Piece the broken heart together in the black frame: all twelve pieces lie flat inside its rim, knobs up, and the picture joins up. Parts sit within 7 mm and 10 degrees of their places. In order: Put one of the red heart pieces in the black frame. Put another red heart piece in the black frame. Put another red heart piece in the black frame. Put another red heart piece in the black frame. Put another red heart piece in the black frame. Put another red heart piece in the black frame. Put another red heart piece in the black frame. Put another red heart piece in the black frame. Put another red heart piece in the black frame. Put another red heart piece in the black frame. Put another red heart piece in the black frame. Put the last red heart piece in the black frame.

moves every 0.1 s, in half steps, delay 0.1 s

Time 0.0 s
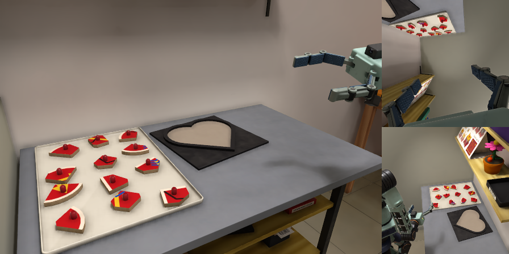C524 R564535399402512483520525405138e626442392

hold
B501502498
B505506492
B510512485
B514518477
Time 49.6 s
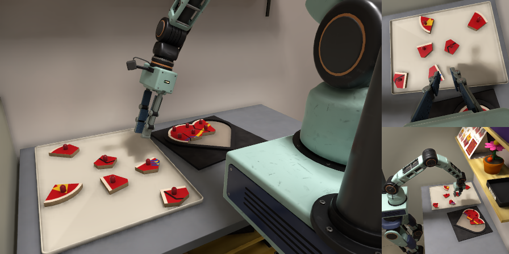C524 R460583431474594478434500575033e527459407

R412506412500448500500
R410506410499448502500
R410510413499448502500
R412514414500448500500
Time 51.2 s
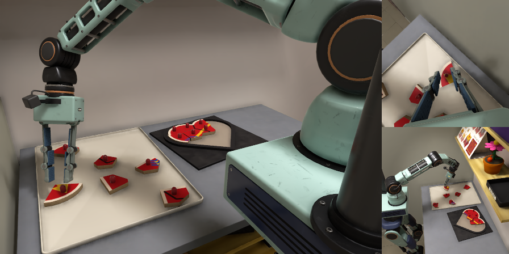C524 R421594392499594465400500504033e493482398

R502532504
R500530503502500501492
R500522500
R500512500500500500474
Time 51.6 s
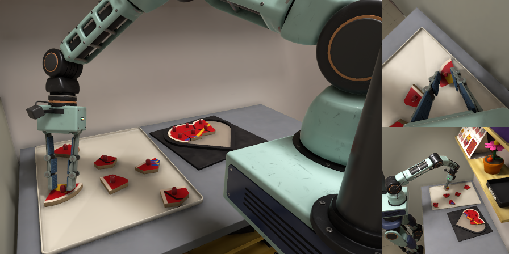C524 R421600393498594465400500504026e492486398

R500504500
hold
hold
R500498500
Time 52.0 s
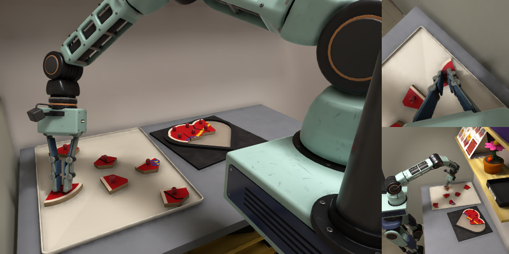C524 R421601393498594465400500504012e492487399

R500490500
R502476501500504500500
R513462513500516500500
R528452529500532500500
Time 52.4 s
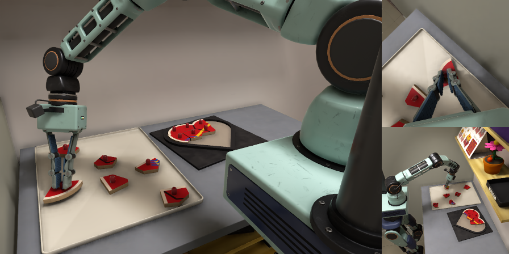C524 R422596394496594466400500510012e494482399

R546456545500548500500
R556464556499562502500
R559474561497568500500
R559480561498568499500
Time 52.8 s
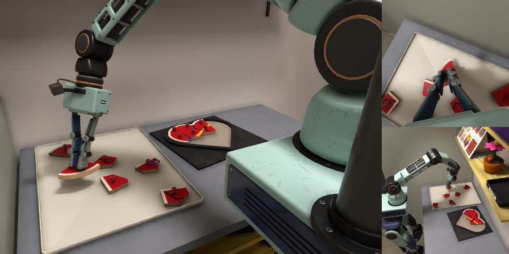C524 R433588405481593470414499551012e509467403

R559484558498566499500e552446495
R559486558498566499500
R560488559501566498500
R560490559501568498500
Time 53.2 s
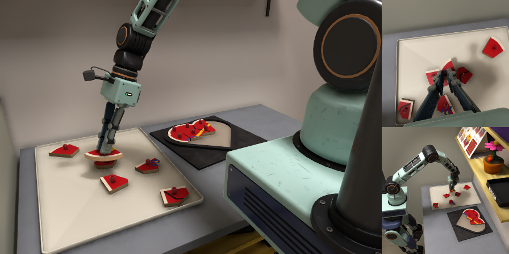C524 R448585419467593485456498590012e520456401

R557490557500568500500
R556492558498566499500
R556494558500566497500
R556496558501568498500
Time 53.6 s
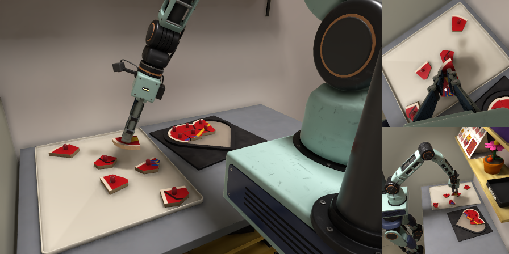C524 R459583431464593500499499600012e526449398

R557496557501568498500
R557496557500568500500
R554498557500566500500
R556500558501568498500
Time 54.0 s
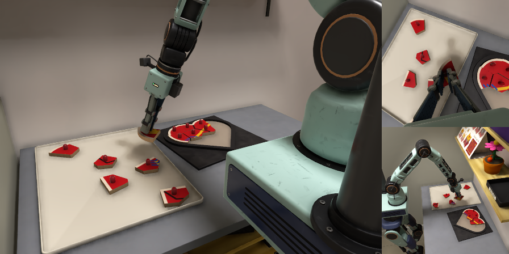C524 R471582443468593519549499587012e526445394

R555500560501568498500
R555498560501568498500
R555500560501568498500
R556502558501568498500
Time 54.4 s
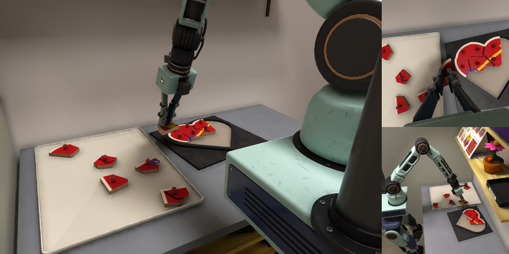C524 R483582457481593532586500551012e516446388

R556504558501568498500
R555502563501570498500
R554504562502568497500
R555504563502568497500
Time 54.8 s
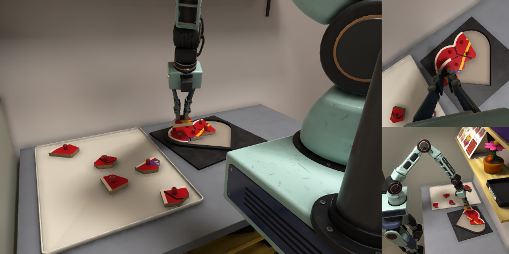C524 R495582470499593537600500502012e499455383

R555504563501568498500e427584497
R557506564503570500500
R555510563503570500500
R556512561503568500500
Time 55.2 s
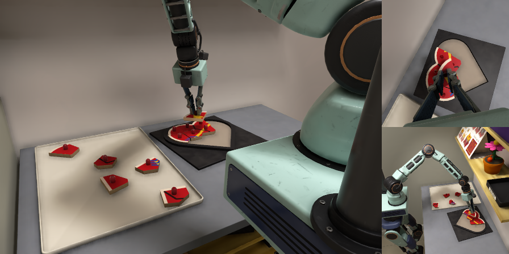C524 R506583483518593533588500452012e486475385

R558512565502568501500
R558514565502568501500
R555520563502566501500
R549526558502560501500
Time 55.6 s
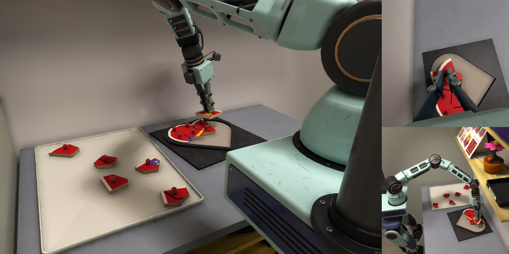C524 R518586497532593520554500416012e491495400

R537528544502546501500
R522528527502528501500
R507516513502514501500
R502504504502504501500
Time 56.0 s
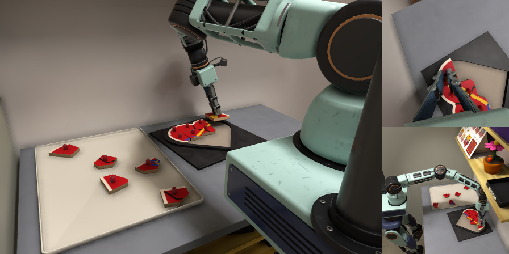C524 R524592504535593511531500405012e501506411

hold
hold
hold
hold
R494506501
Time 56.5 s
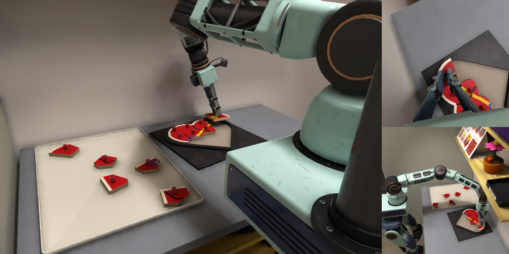C524 R524592504535593512531500405012e500505410

R490512503500500503500
R493518502
R497520500
R496516499
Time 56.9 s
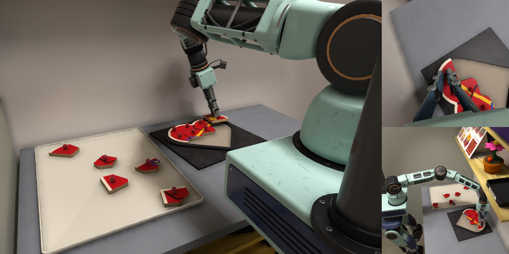C524 R523595504534593512531501405012e501507411

R493508500
R494508498
R498510499
R498510503
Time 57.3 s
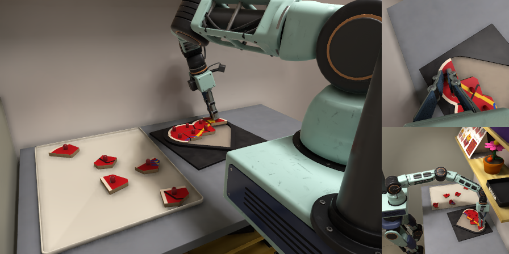C524 R522597504534593512531501405012e501509411

R498508506
R499504504
R500502503500500500512
hold
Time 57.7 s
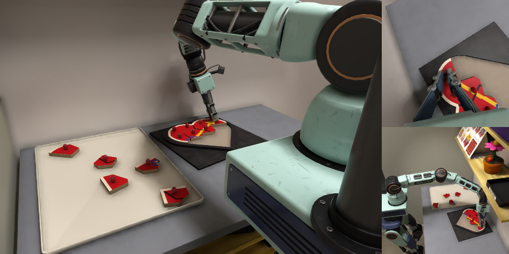C524 R521598505534593512531501405012e502510412

hold
hold
R500500500500500500508
R500490500
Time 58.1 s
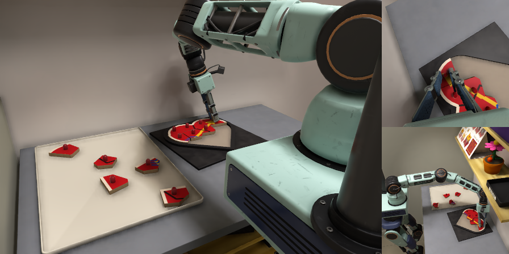C524 R521598505534593512531501405030e502510412

R497476498500498500500
R488460483500494500500e470468477
R475452463500490500500e449452455
R458456437500484500500e431436429
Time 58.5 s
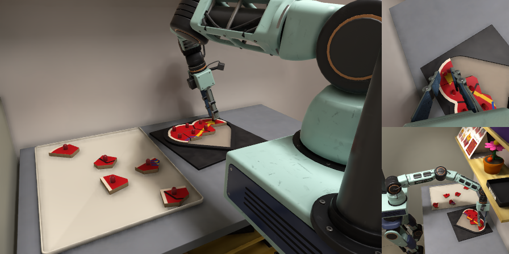C524 R520592502533593513534501406032e496503407

R445460414500476500500e423428413
R438470404500474500500e429434399
R436478400498474499500
R437486401498474499500
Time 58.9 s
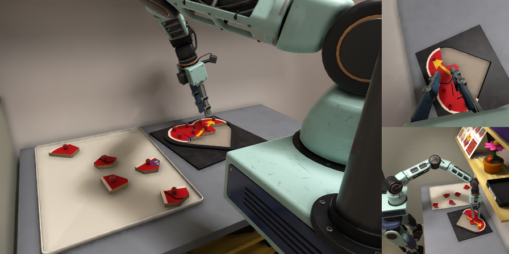C524 R506584481529594520552502415032e481488385

R434490399497472500500
R435492402497472500500
R435496402498472499500e478462404
R434500399498474499500e482470405
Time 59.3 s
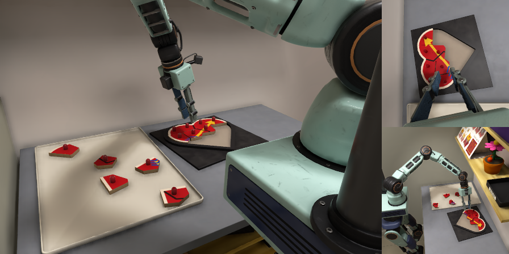C524 R494583462524594525567502426032e475477364

R434504399497474500500e490470411
R434510399497472500500
R436516406497474500500
R441524409497476500500
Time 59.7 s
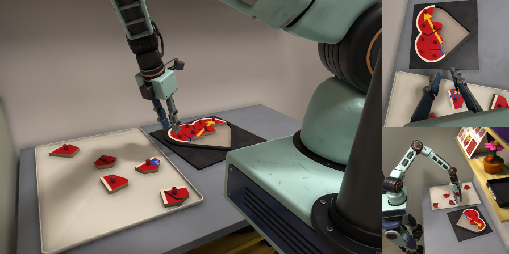C524 R478585437518594529583502444032e474471345

R447532418497478500500
R463536443498484499500
R480534470498492499500
R493520490
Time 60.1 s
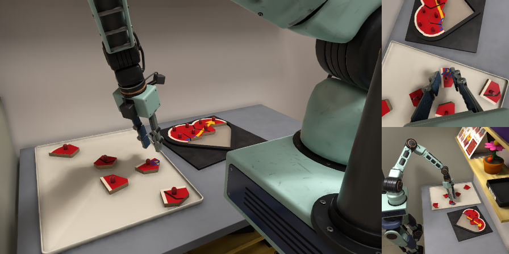C524 R470591424515594530589501454032e473472336

R497506498499498502500
hold
hold
R496512499
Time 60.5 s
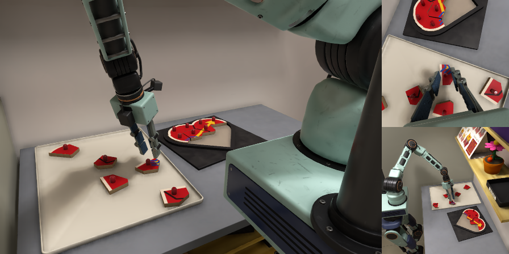C524 R469593424514594530589501455032e473472337

R491524498
R492530501
R497528500500502500492
R500520500
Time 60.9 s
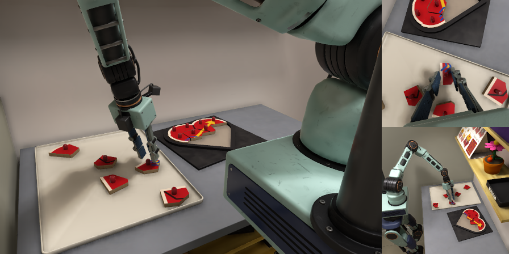C524 R467598423515594530589501455032e471476338

R500508500502500501475
R500502500
hold
hold
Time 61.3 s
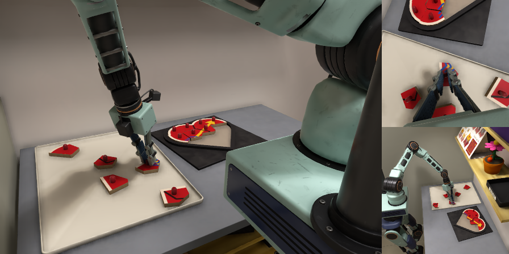C524 R467600423514594530589501454013e471476338

hold
R500490500
R502476501500498500500e506486492
R510456507498488499500e517464498
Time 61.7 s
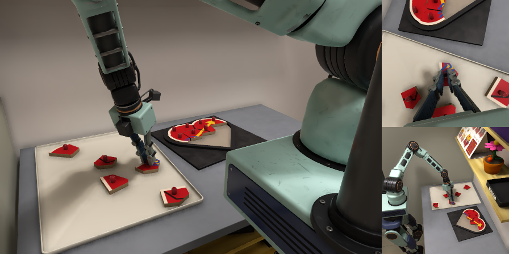C524 R467598423514594530589501454012e472475337

R518444516498474499500e530438513
R530448526499458502500e548416542
R541458532499444502500
R546468535498438499500
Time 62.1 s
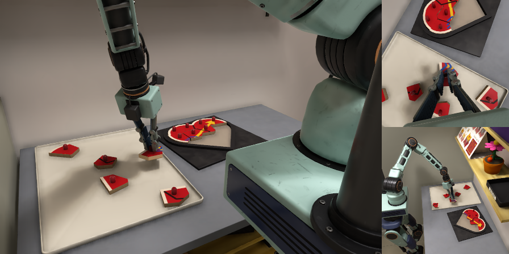C524 R473588428506594532597501477012e482458347

R545476537498438499500
R542482537497438500500e609434614
R540486536499440502500e614450608
R540490533499442502500e611466598
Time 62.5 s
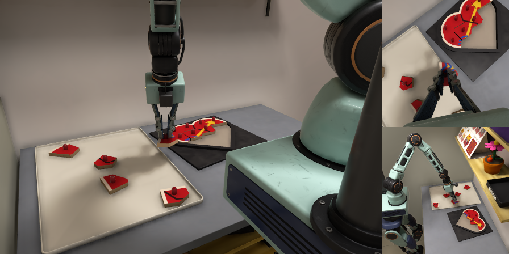C524 R483583436492594532597501523012e504443370

R540492533499442502500e607478587
R540494536499442502500e606490579
R541496539499440502500e603500572
R544500541502438501500e598508566
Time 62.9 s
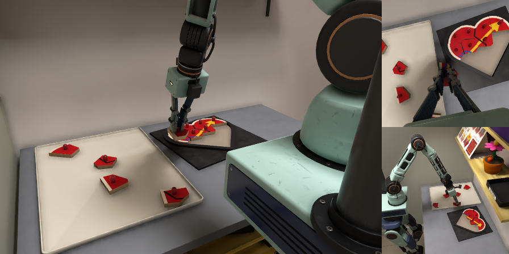C524 R492581445478594524574501567012e526441387

R545504540500438503500
R545506540500436503500
R545510543502436501500
R545518543502438501500
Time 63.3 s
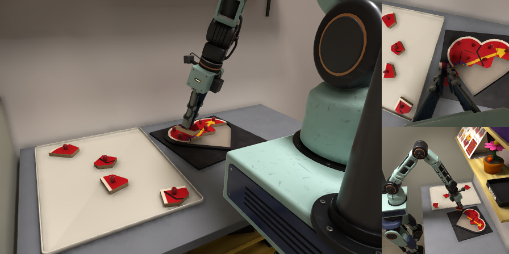C524 R501582452469594513540501591012e543445400

R542526537502442501500
R534532531503452500500
R521536521503466500500
R511532511503482500500
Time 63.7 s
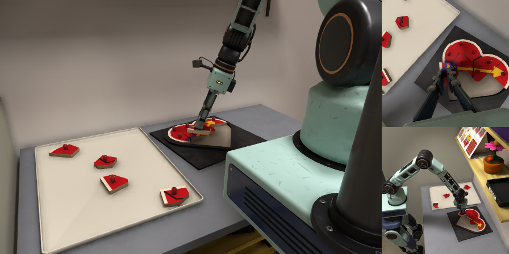C524 R510589460467594500499500600012e550455409

hold
R502502501500500500500
hold
hold
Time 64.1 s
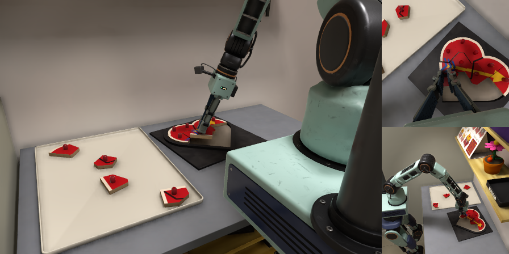C524 R511591461467594499496500600012e551457411

R500510500
R500520500501500498500
R500524500
R500522500
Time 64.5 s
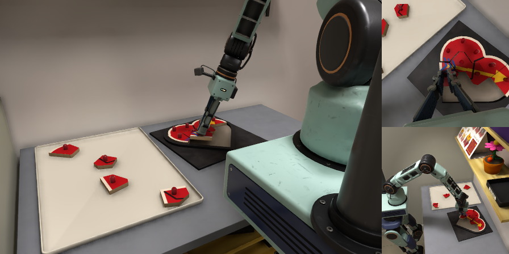C524 R511594461467594499496499600012e550459412

R499514502
R499508504
R500508503
R500510500
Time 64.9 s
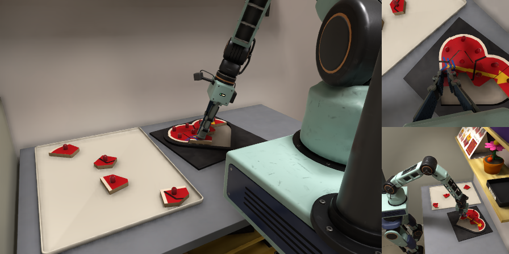C524 R510598461467595500496499600012e550461414

R493510500
R488508499
R490504500
R496502499500500500512
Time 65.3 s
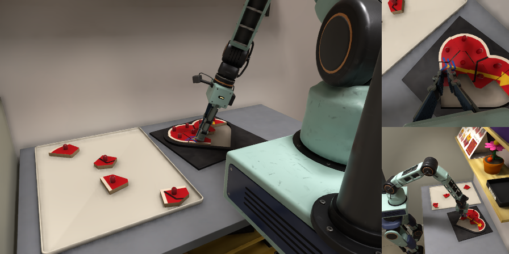C524 R509599461467595500496499600012e550462414

hold
R500500500
hold
R502498501500500500508
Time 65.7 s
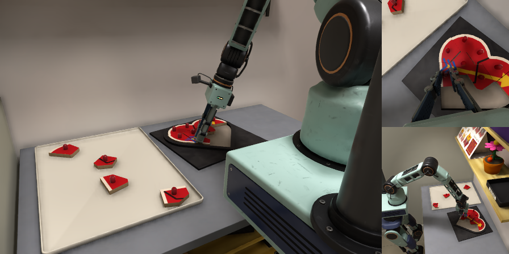C524 R509599461467595499496499600025e549462414

R500488500
R497476500
R480464497e478478483
R455458493
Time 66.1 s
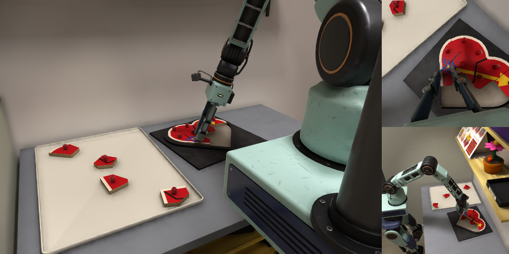C524 R508596461467595500497499600033e548459412

R425458490500498500500
R400464486
R387474483499498502500
R384480484499498502500
